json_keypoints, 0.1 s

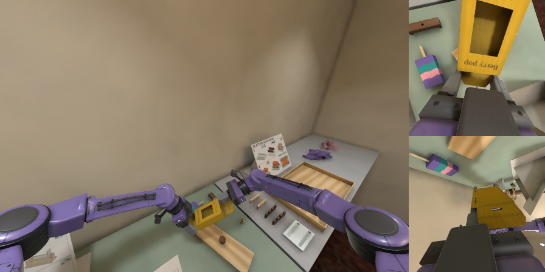R 597 -36 1071, -14 86 -50, -98 -18 -3, 1. L 544 68 994, 8 -49 -87, -99 -16 0, 65. Base. Camera 143 4 1586, 92 3 -39, 4 -100 0
{"right": {"points": [613.1, -138.7, 1130.6, 607.0, -34.1, 1071.2, 586.5, -37.7, 1070.5]}, "left": {"points": [534.7, 127.2, 1098.4, 501.9, 61.3, 994.6, 585.9, 74.6, 994.4]}, "base": [0.0, 0.0, 0.000]}

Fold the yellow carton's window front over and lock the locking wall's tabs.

{"right": {"points": [614.0, -138.7, 1129.5, 608.2, -34.4, 1069.5, 588.5, -37.5, 1069.5]}, "left": {"points": [534.3, 126.9, 1098.5, 504.0, 61.5, 994.5, 583.3, 73.8, 994.7]}}
